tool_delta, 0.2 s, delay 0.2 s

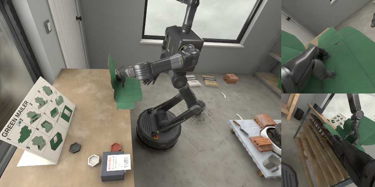R 172 867 1117, -26 91 -31, -58 -41 -70, 30, tips 58 103 74, 27 143 97, 4 153 102, -18 144 98, -40 123 85. L -91 807 1043, 0 100 1, 20 1 -98, 54, tips 15 -11 124, 21 -80 125, 4 -81 125, -12 -81 122, -27 -83 109. Base. Camera 1624, 6 66 75, 100 -9 0

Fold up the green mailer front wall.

R500495514500500500499t498500500m500500500r501499501l500500500 L502502508501500500496t499496501i501499500r500500500l499500500 B500500500
